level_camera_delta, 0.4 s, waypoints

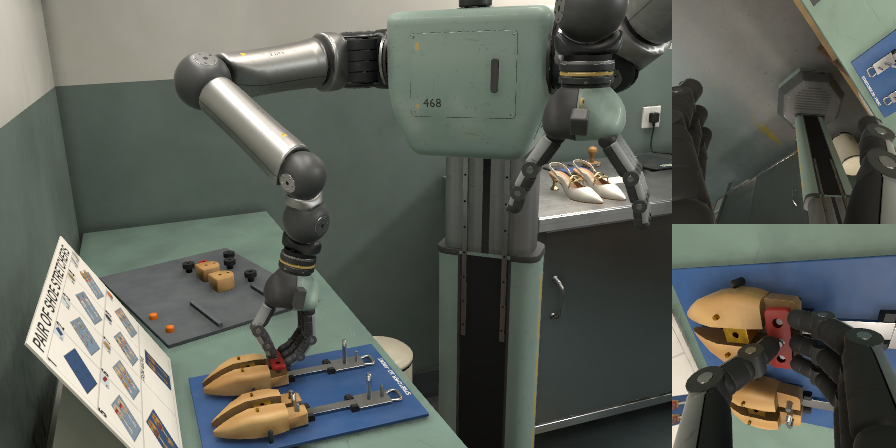R -118 520 1002, -24 97 -7, 92 26 30, 8, tips 0 -13 143, 23 12 146, 0 12 146, -23 12 146. L 289 222 781, 0 100 0, -89 0 45, 126, tips 0 76 145, 23 -74 147, 0 -74 147, -23 -74 147. Base. Camera 1429, -1 29 96, 100 4 0

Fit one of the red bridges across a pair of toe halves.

R500497500500500500492t500524486i500490496m500492497r500489495 L500500500 B500500500
